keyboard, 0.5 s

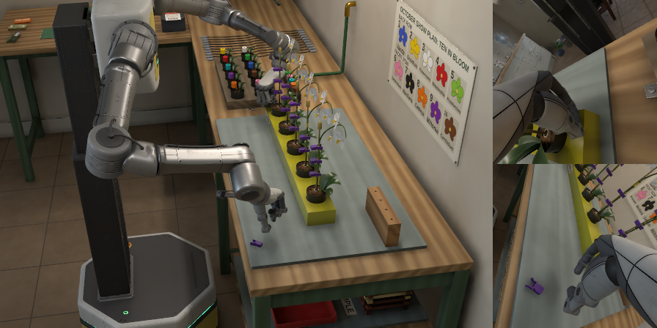R 51 1083 1359, 17 98 -8, 40 0 92, 13, tips 16 30 122, 18 72 123, 7 47 80, -11 44 71. L 67 1099 2086, 14 98 -15, 78 -1 63, 0, tips 19 -46 120, 20 -55 121, 7 -49 67, -11 -47 60. Base. Camera 1163, -1 54 84, 100 2 0

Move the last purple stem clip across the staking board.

R> a14 f35 s14 i4 e1 j8
